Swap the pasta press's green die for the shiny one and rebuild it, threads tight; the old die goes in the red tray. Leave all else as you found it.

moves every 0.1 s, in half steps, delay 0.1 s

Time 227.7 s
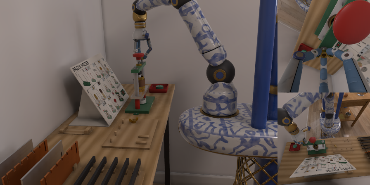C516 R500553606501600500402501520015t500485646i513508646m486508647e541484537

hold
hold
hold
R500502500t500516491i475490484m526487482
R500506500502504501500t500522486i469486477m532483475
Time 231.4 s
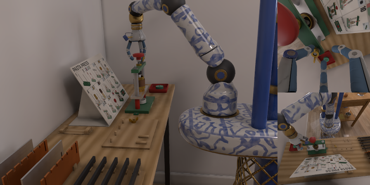C516 R494554610500600500468500595050t500465648i527516646m472516647e532489538

R502502544t500503499
R524500540t500505499
R544500523t500505499
R551500502t500503499e520480483
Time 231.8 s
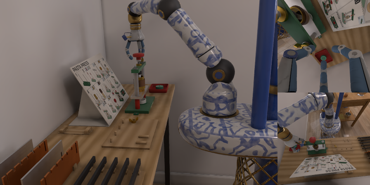C516 R495554618500600500469500595049t500467647i527516646m472516647e529494545

R542498477t500502499e522474466
R523498460
R499500454t500497500
R476500460500500500500t500496501
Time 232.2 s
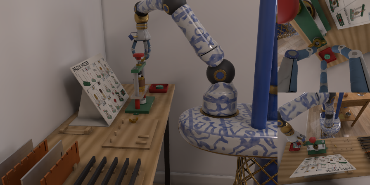C516 R502554613500600500468500595045t500472645i527516646m472516647e534489540

R459502479t500496501
R451500499t500497501
R460502524
R477502540
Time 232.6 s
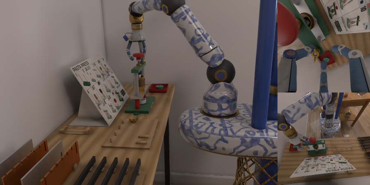C516 R494554610500600500468500595050t500465647i527516646m472516647e532489538

R503502547t500503500
R524500540
R543500522t500505499
R553500503
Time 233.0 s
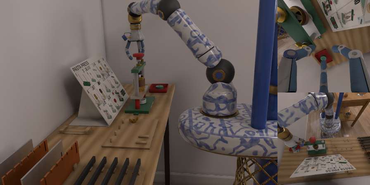C516 R495555618500600500469500595048t500467647i527516646m472516647e529494545

R542500477
R523500460
R499498454
R476498460t500497501
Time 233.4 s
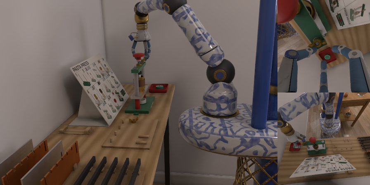C516 R502555613500600500469500595046t500471646i527516646m472516647e534489540

R459500479t500496501
R451502499
R458502523
R477502540
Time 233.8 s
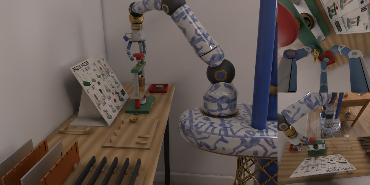C516 R494555610500600500468500595049t500466647i527516646m472516647e533489538

R501502546
R524500540t500504499
R543500522t500505499
R553500503e517480484
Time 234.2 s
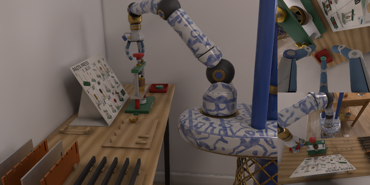C516 R495555618500600500469500595048t500467647i527516646m472516647e529494545

R542500477
R523500460
R499498454t500497501
R476498460t500496501
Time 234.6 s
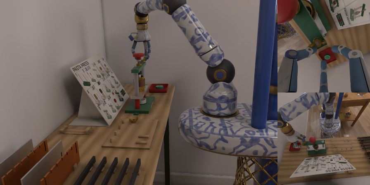C516 R502555613500600500469500595045t500472646i527516646m472516647e534489540

R457500478t500496501
R452502497t500497501
R463502510
R480500517
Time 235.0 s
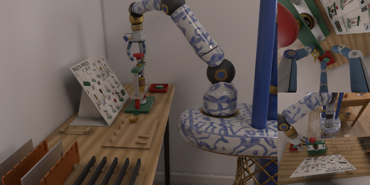C516 R494555610500600500468500595049t500466647i527516646m472516647e532489538

R492500516t500502499
R495500518t500504499
R497500519
R499500520t500507498
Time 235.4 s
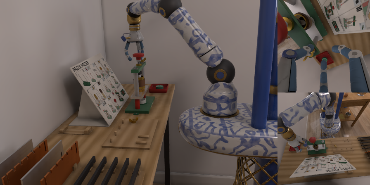C516 R492555613500600500468500595051t500463648i527516646m472516647e529492541

R501500519t500508498
R504500518t500510498
R506500514t500512497
Rt500513497
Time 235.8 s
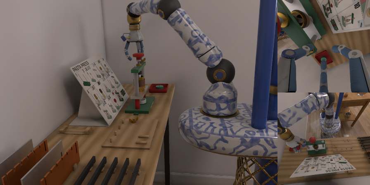C516 R492555615500600500469500595052t500461648i527516646m472516647e529493543

R504500509t500514496
Rt500515496
Rt500516496
Rt500517496
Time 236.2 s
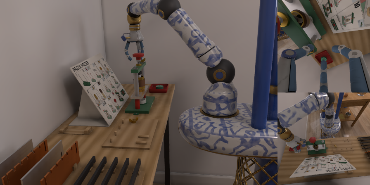C516 R492555615500600499469500595052t500462647i527516646m472516647e529493544

R503500508t500518495
R498498499t500519495
R493494492t500519495
R495476493t500517495
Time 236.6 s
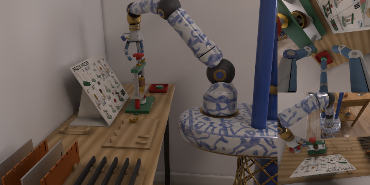C516 R492555614500600500469500595047t500469646i527516646m472516647e529493543

R501456498i500499500
R504434500500496500500t500503499
R499422497500490500500t500491503m501500500
R491424486500484500500t500487504
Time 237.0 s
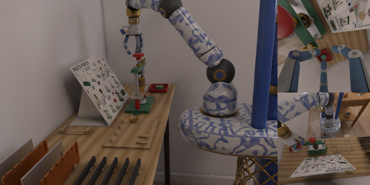C516 R491544614500600500467500594038t500482642i527516646m472516647e530492543

R484438474500480500500i499500500
R473468457500476500500t500494502
R463500442498476499500t500498501m501499500
R454528428498476499500t500503499i497498499m504497499
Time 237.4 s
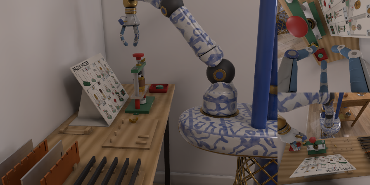C516 R487534607500600501453499588046t500470646i527516646m473516646e531491543

R452544423500476500500t500501500i499499500m501499500e495488445
R450552419500476500500t500503499i497498499m503498499
R450554419500476500500t500499501i500500501m499500501
R451554420500476500500
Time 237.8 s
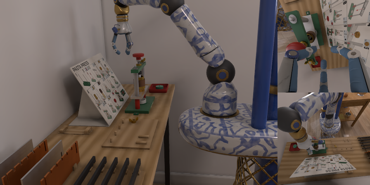C516 R476544591500600500438500579041t500472646i525514646m475514646e530489532

R455554418500476500500i501501501m499501501
R464556413499476502500i500500501
R480558413499476502500t500501500i499499500m502499500
R501556412500476500500m501500500
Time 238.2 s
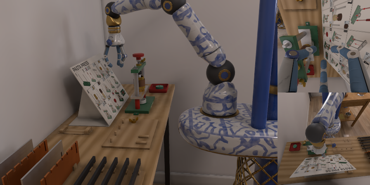C516 R468556573500600500425500566043t500470647i526515647m474515647e531488524

R516556414500476500500i498499499m502499499
R531554415500476500500i499500500m500500499
R540554415498476499500
R544552417498476499500m499500500
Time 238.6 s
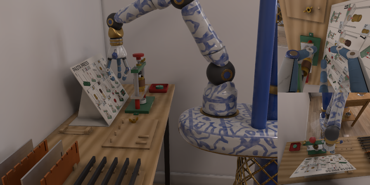C516 R472568555500600501415499552040t500472647i524514647m476514646e538483517

R544554417500476500500
R542554416500476500500
R540558419498476499500
R535566428498476499500
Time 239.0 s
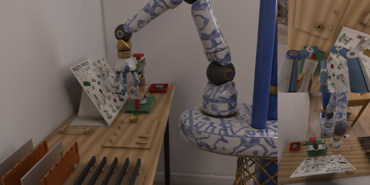C516 R481580537499600501407499536040t500472647i524514647m475514646e548479514

R531572442498478499500
R519568463500482500500
R509554482500488500500
R504530493
